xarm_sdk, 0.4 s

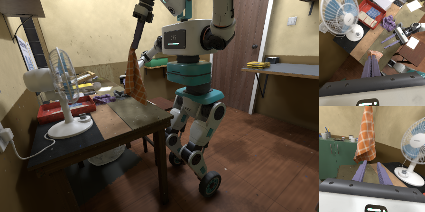R 392 -149 900, 39 91 -12, 92 -39 1, 40. L 384 -1 1133, 29 -27 -92, -68 -73 0, 2. Base. Camera 707 748 1134, -47 -80 -38, -85 53 -6
right.set_servo_cartesian([392.3, -148.7, 900.5, 176.6, -83.1, 70.3])
right.set_gripper_position(263)
left.set_servo_cartesian([384.3, -1.0, 1132.7, 179.9, -23.3, -42.9])
left.set_gripper_position(13)
base.move(0.0, 0.0, 0.0)

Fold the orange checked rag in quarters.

right.set_servo_cartesian([395.3, -134.0, 898.5, 177.7, -84.7, 65.1])
left.set_servo_cartesian([383.8, -1.0, 1137.8, 179.9, -23.2, -34.5])
left.set_gripper_position(17)
base.move(-0.2, 0.0, 0.0)
